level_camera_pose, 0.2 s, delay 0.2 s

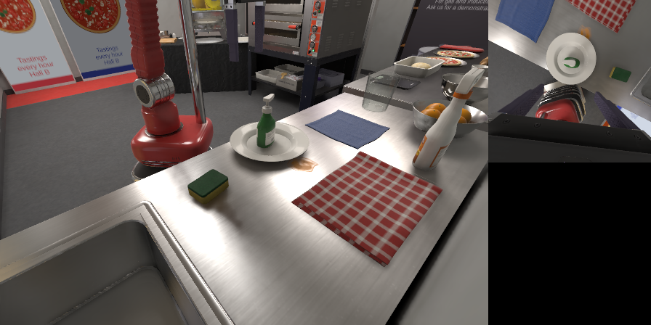R 6 138 729, 0 100 0, -52 0 -85, 128. Camera 433, -1 59 81, 100 2 0
R502534432500600500448500415128

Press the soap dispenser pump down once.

done
